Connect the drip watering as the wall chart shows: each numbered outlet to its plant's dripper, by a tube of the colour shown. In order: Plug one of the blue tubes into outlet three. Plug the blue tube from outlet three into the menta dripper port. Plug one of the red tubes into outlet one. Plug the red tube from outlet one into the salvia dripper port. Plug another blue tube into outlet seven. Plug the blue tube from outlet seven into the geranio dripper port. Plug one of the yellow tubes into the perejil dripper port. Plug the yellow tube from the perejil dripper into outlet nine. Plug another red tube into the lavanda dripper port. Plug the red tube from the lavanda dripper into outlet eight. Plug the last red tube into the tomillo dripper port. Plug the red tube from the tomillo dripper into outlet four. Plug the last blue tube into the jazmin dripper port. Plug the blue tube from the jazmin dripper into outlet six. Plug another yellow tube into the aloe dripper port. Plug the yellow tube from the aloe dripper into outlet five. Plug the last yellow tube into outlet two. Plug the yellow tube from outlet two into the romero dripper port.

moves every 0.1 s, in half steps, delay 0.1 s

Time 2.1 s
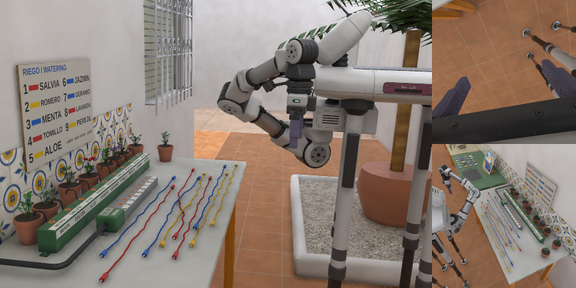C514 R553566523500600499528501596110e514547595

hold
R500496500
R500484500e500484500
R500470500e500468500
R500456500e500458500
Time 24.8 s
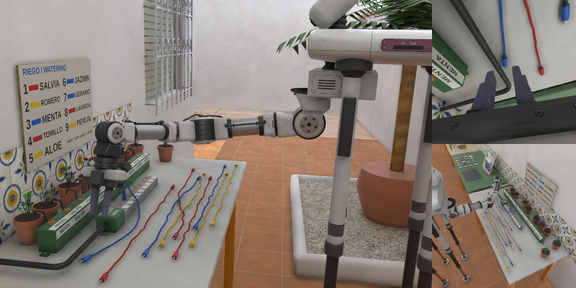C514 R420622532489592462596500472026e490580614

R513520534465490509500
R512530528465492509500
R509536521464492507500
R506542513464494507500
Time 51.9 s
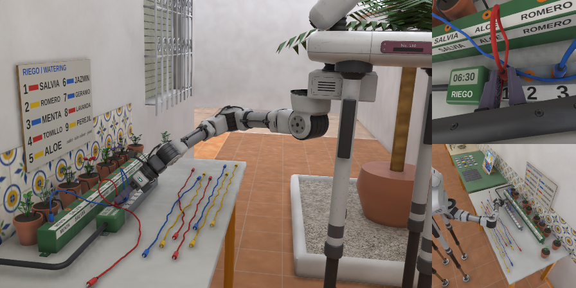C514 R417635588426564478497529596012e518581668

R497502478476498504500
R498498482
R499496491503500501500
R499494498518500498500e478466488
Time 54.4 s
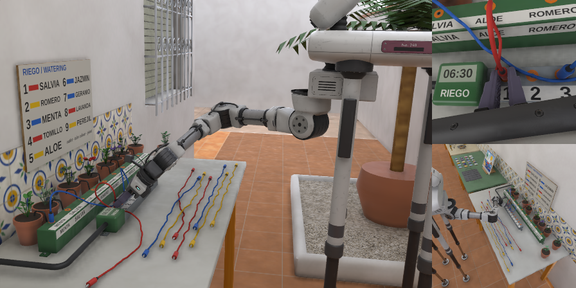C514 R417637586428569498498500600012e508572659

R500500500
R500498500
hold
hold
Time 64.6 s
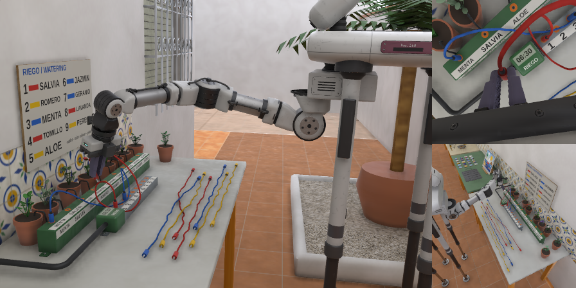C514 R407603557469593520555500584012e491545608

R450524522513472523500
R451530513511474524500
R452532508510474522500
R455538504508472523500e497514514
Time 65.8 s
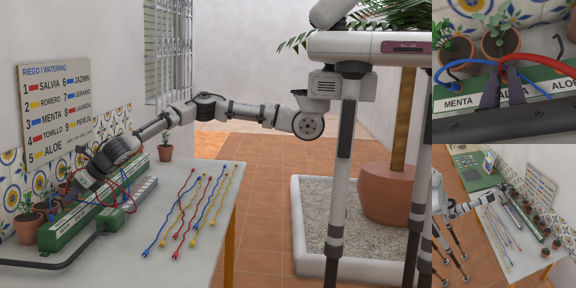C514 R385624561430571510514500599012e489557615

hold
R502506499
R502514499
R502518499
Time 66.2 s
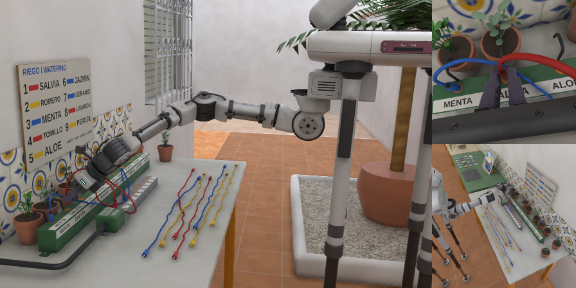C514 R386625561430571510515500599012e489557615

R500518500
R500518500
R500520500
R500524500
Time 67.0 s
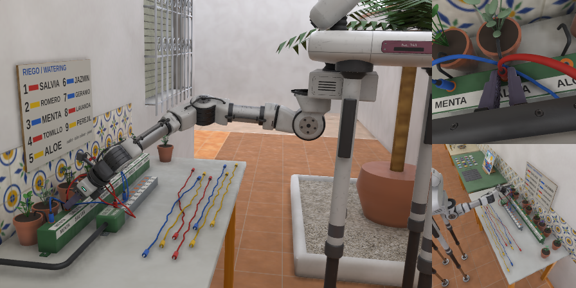C514 R385629561429570510515500599013e489560614

R500498500
R500496500
hold
hold
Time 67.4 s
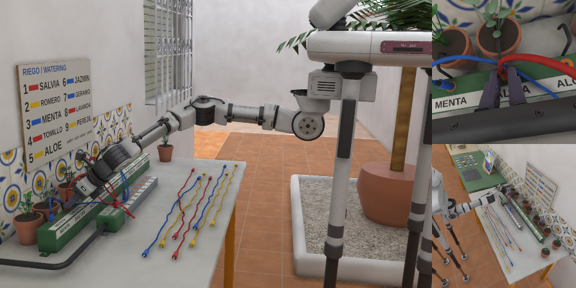C514 R385629561430571510515500599013e489560615

R502496499500500500510
Re501490497
hold
hold
hold
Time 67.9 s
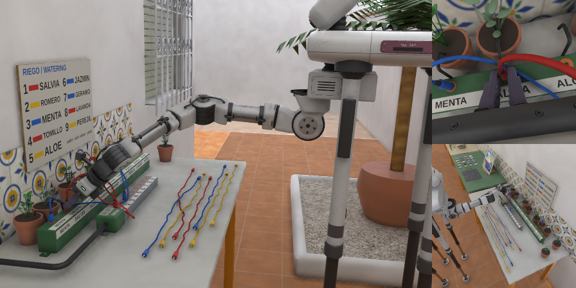C514 R386629561430571510514500599023e489559614

hold
hold
hold
hold
R519482499
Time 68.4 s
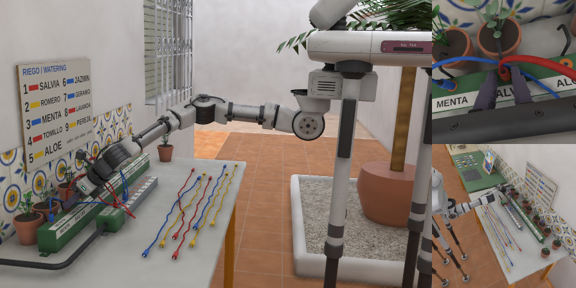C514 R386628561430571510515500599023e489559614

R538462496
R542450498499496496500
R540452502501492490503e514456532
R534454511499484484500e517454537
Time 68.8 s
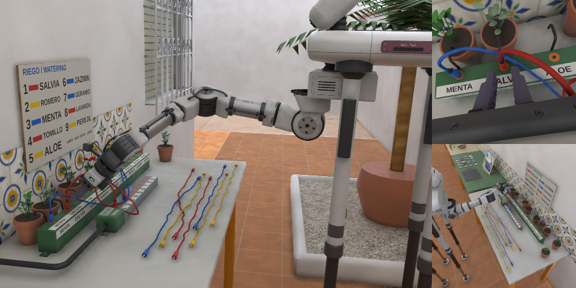C514 R394619561432573508511500599023e491551621

R531456518499480477500e520466544
R534456530498476472500e522472550
R539460541500474471500
R546466554500476471500
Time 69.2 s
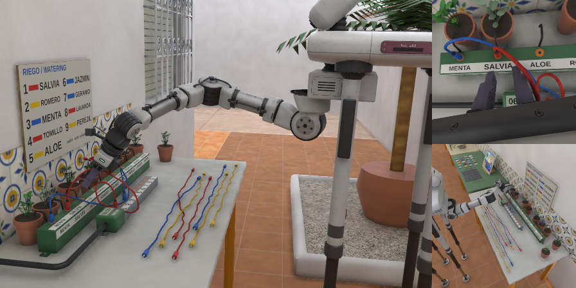C514 R403609569448585496492499600026e496544632

R549470563503476472500
R555474572504474471500e533486560
R559478581506474472500e534486559
R562482586507476474500e536492558
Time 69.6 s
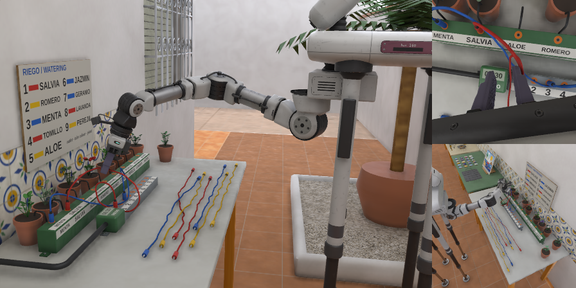C514 R415604585467594492473499596026e503541645

R564488589507478474500e537496555
R563492590507478474500e538494549
R562496593508478476500e538494547
R563500595511478476500e539494544
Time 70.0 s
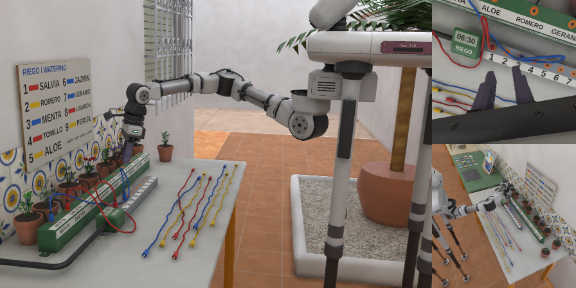C514 R429602604485599494457500590026e512540656

R563502595512478478500e537494540
R562504593512478478500e537496538
R563506595512480478500e538496535
R562510596513480479500e538496532
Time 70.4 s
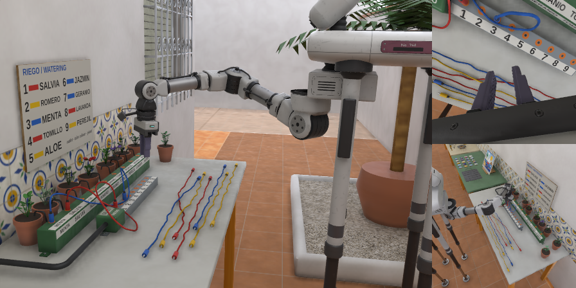C514 R441603622499600500445499583026e520539665

R562514596514478481500e539494529
R562518596514478481500e538494528
R561520594516480480500e536494524
R559522593517478482500e534496523
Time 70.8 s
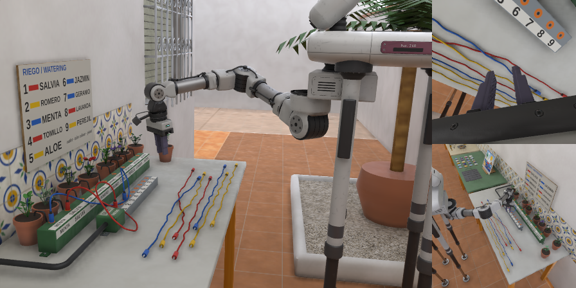C514 R455607645513598513431500572026e529537671

R559526593517478482500e536496522
R557530592519478482500e535496520
R556534588521476484500e530496516
R553540583521476484500e528504517
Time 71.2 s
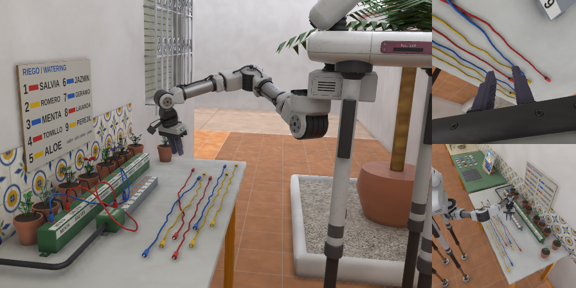C514 R468614665521593530419500558026e537537676

R549544580523476484500e526526524
R543548572524474486500e519530521
R539552563524474486500
R531554549524474489500
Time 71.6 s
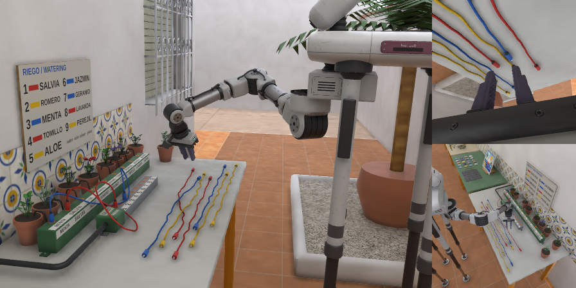C514 R476624679523585548410500544026e541541680

R525558541524476489500
R519560533527476489500
R513558523523476492500e477520494
R507536510514484496500
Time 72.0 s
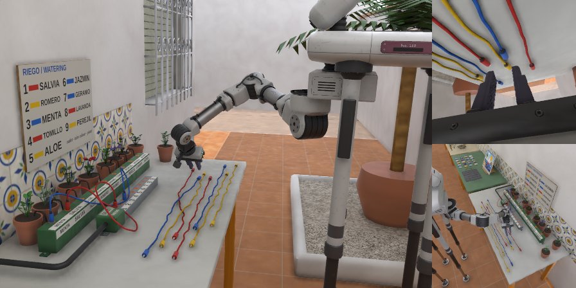C514 R480638686518572567403500526026e538546680

R502512503
hold
hold
R506518523500498500496
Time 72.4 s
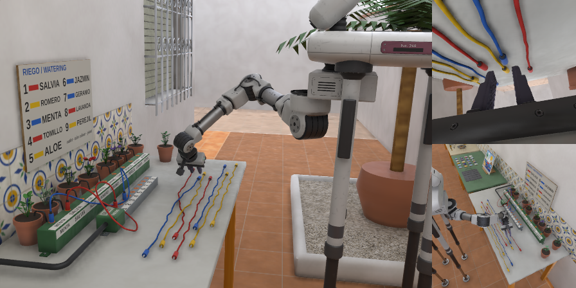C514 R480638687517571568403500524026e538546680

R512534543500494500500
R513538544500494500500
R508530533
R501524519
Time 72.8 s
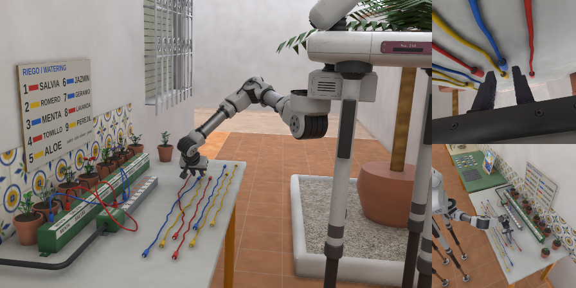C514 R483645695515571569402500521022e541550682

R495518511
R490512507
R489508502
R491510501
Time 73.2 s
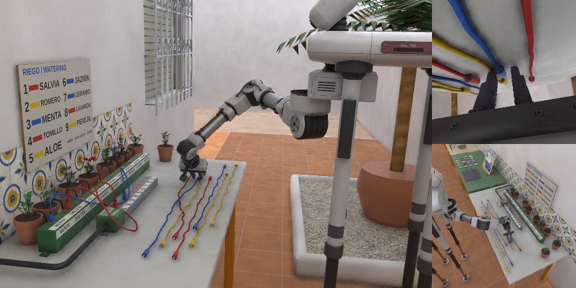C514 R481647696516570569402501522023e540553682

hold
hold
R496508501499498503500
hold
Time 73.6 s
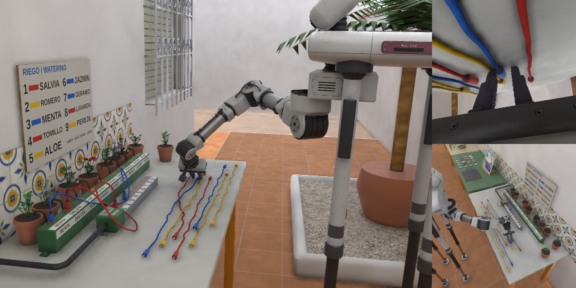C514 R481647696516570569402501522023e539553682

hold
R497508499499498503477
hold
hold
R496508501497500502500
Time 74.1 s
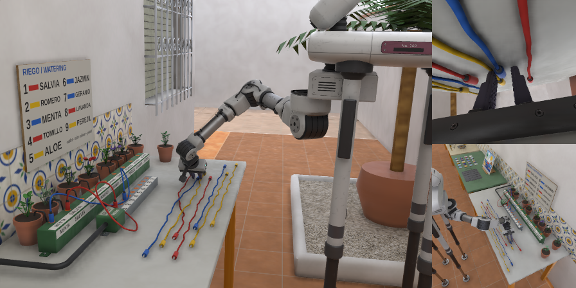C514 R481647696515570570402501521022e539553682

hold
hold
hold
hold
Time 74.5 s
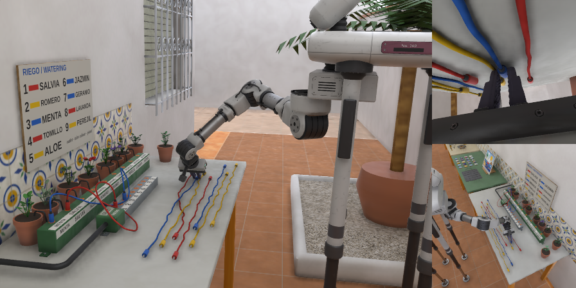C514 R481647696516570569402501521013e539553682

R493488497495504503500e504484499
R491466494489510505500e509474499
R489452491483518507500
R486450486478524507500
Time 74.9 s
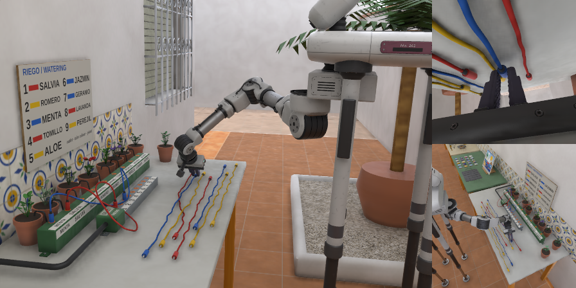C514 R479640695519577561405499531013e541549682

R478452481477526508500
R476456478475528509500
R475458473476528511500
R474462472477528513500
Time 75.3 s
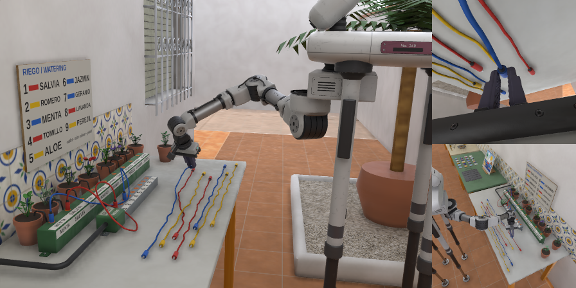C514 R474631690523587543412500547013e543547683

R472464468478526514500e500498500
R469468465477526516500e500498500
R468470463478528517500e500498500
R468474463481528518500
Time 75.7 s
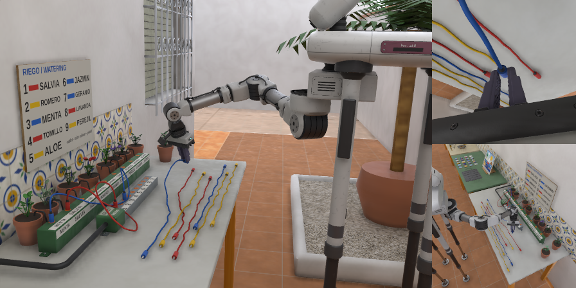C514 R467623682518596521425499566013e543547683

R467476462482528519500
R465478458482528519500
R465482458482526519500
R465484458483526521500
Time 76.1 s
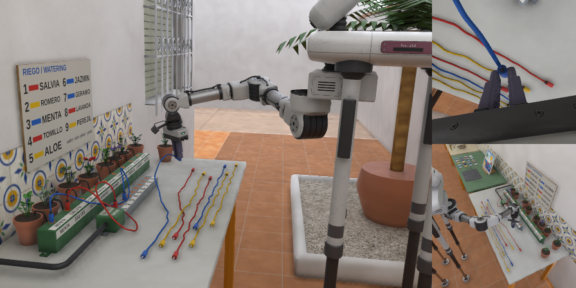C514 R461619674509599507438500579013e544549684

R465486458484528523500e511504505
R464490457487528523500
R463494460488526525500
R463496460488526525500
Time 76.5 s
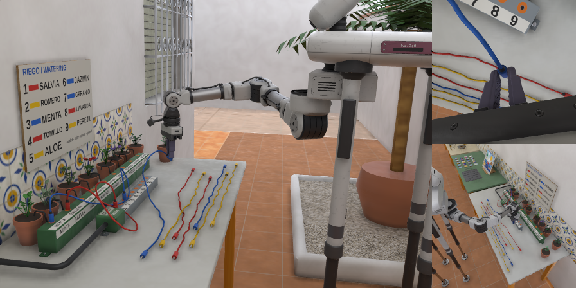C514 R452617664489599496458499591013e546551685

R464498461489528527500
R464502461491528526500e511506505
R464504464493526526500
R466506467493526526500
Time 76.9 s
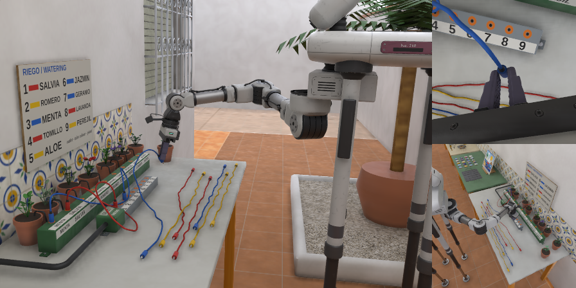C514 R445617657471596494476499597013e548552686

R468512471494526528500
R466514475497528528500
R467516476499528527500
R468520478499526527500
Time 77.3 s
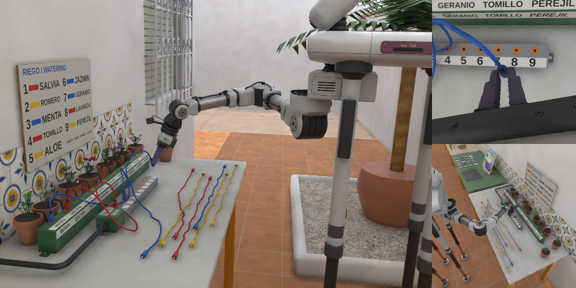C514 R437620650450586500499499600013e548555686

R470524484501526526500
R471526488502528528500
R473528492503526527500e483538497
R473530496504524524500
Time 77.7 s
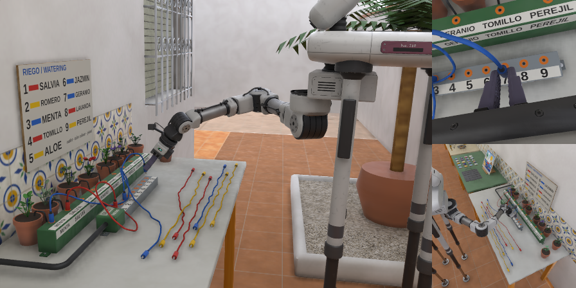C514 R430626648435575512518500598013e545562686

R476534499504516517500
R479534502502510511500
R489522502
hold
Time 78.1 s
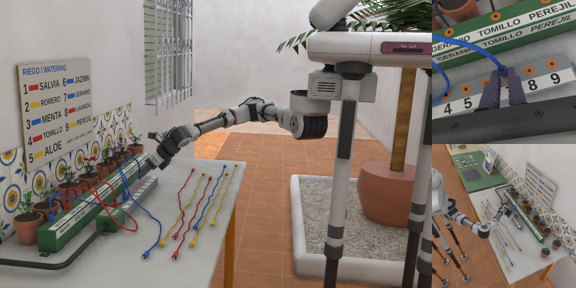C514 R427631648431571518525500597013e542571685

R500500500
hold
hold
R501508502
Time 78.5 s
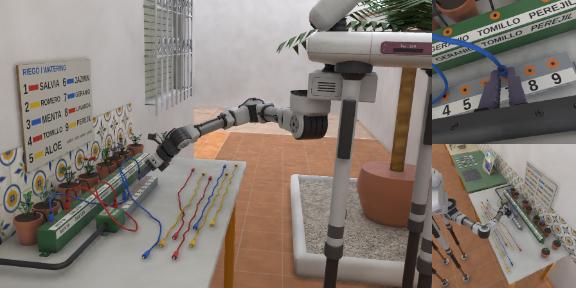C514 R427632648431571518525500597013e542571685

R501514502
R501518502
R500518500e500504500
R500518500
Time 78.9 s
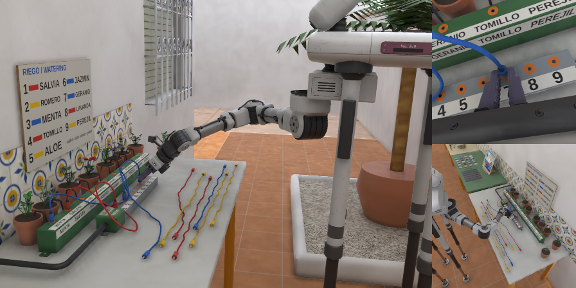C514 R427635649431570518525500597013e542573685

R500518500
R500524500
R500528500
hold
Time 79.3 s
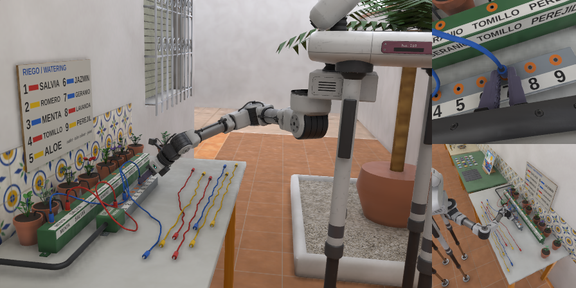C514 R427637649430569518525500597013e542575684

hold
R502506499
R502496499
R502494499
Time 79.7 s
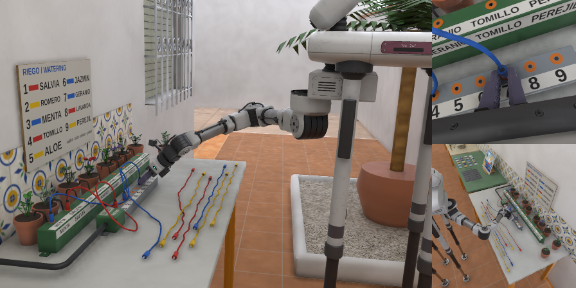C514 R427637649431571518525500597013e542575685

hold
hold
R500494500500500500510
hold
hold
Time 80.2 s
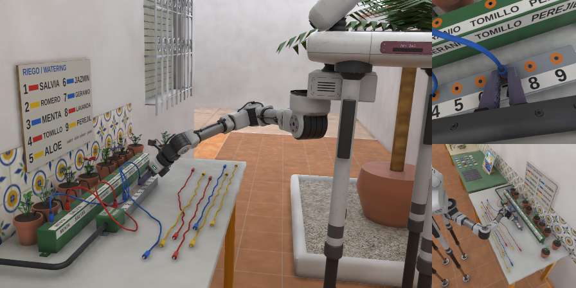C514 R427637649432571518525500597013e542574684

hold
hold
hold
hold
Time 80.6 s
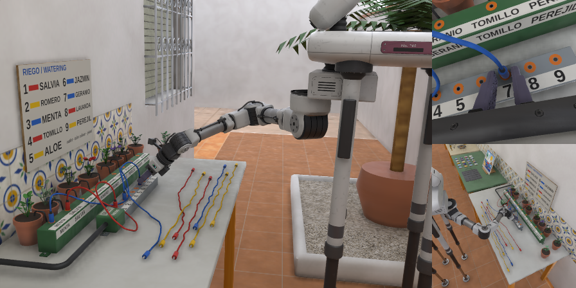C514 R427637649432571518525500597023e542574684

hold
R520480494
R538460489e525466512
R543450488498502494500
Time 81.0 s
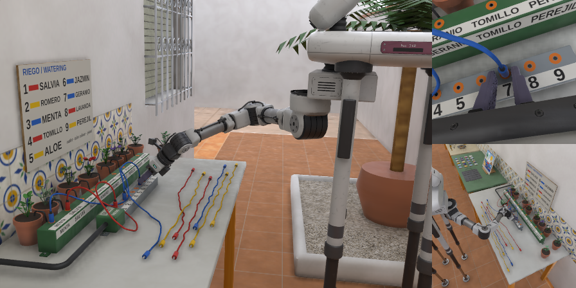C514 R431632648432571518525500597023e545571686

R534450487496504486503
R523452484493506476500
R517450482491506468500
R514448474488508465500
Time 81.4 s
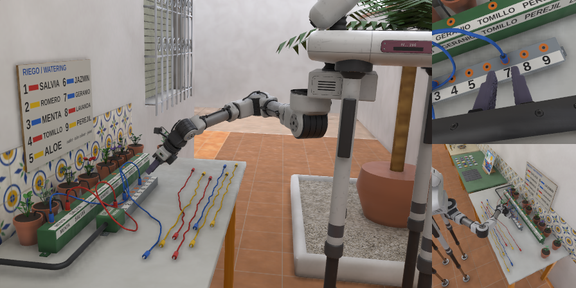C514 R437623645442580517528500596026e543559685

R514452464488510465500e454448471
R513456455488510465500e449458467
R513458448488512465500e448468465
R515462440487512466500e446476462
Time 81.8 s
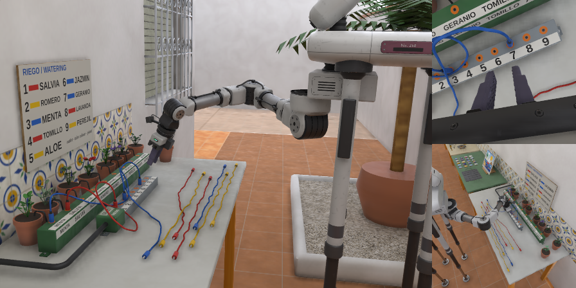C514 R440613636466593512535500594026e533550678

R515468432485514467500e443484458
R515472425485516467500e441490455
R515476418486516468500e443496454
R515482411484518470500e445502453
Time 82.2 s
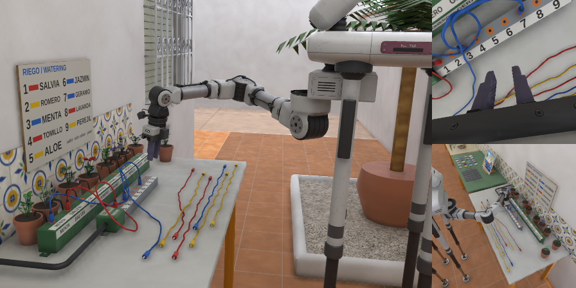C514 R443606621491600504545501589026e521548669

R514486406483520471500e446508452
R515492401482520473500e449512452
R515496396483522475500e452520453
R514502395482524476500e454522453
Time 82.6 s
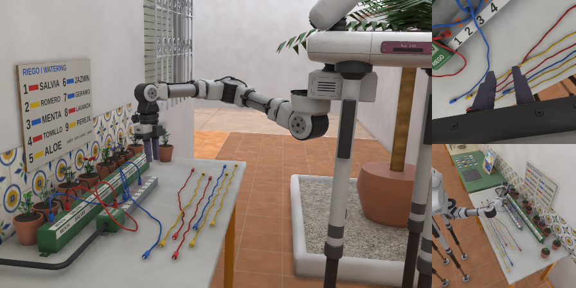C514 R447603600512599491557501582026e510550659

R513508393480524477500e463526460
R514512392481526479500e467528462
R513516393481526482500e473532467
R511524394480528484500
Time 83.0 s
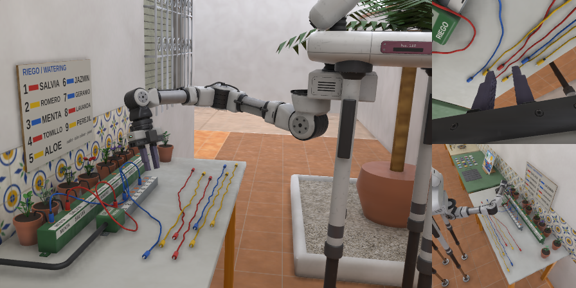C514 R450606573526592471574500568026e503556650

R512528398481530486500
R510532404482532488500
R508536411482532491500e491542489
R507542416483534492500e494536494
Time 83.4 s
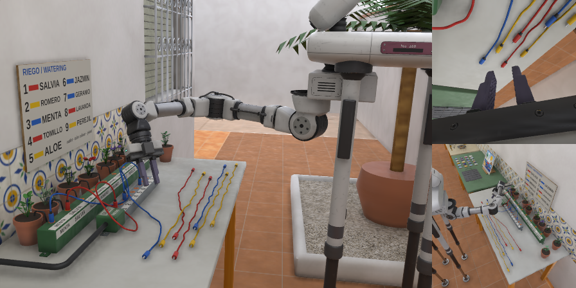C514 R452611555527585455586500551026e499565645

R507546423484534494500
R506552436484536494500
R504552445483536497500
R503556455486536500500
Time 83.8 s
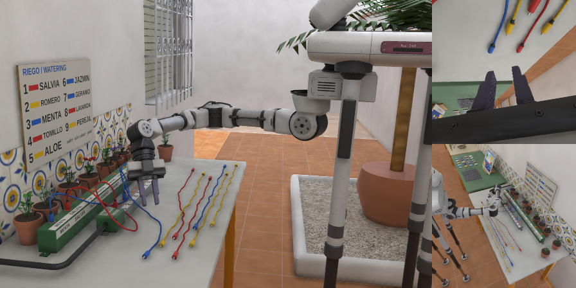C514 R454622539518578440596499528026e499574645

R501560466488536501500e513528516
R499562477490538499500e511516517
R501558483491536501500
R500536493494522502500
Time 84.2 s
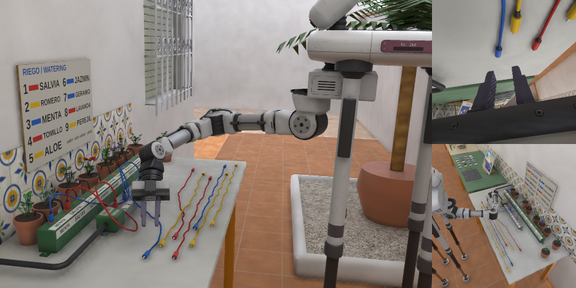C514 R454635531501572431600499500026e501579648

R499510498
hold
hold
R498516479
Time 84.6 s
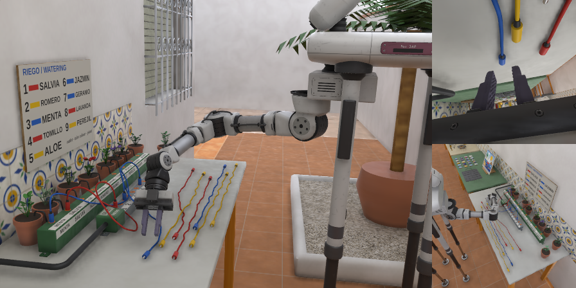C514 R454637531496571429600500494026e502579649

R497532459
R496536457
R496532469
R498528479
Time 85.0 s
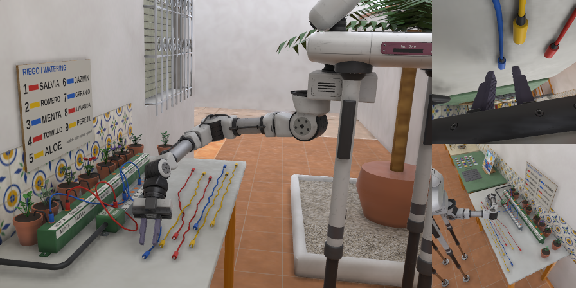C514 R453644523496571429600500494026e498584641

R498526489
R499516496
hold
R500500500
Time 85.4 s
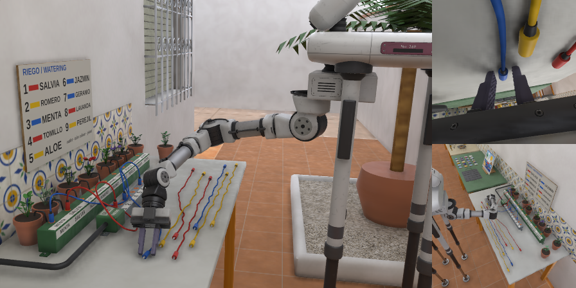C514 R453648521496571429600500494026e498586640

hold
R500500500500500500474
hold
hold
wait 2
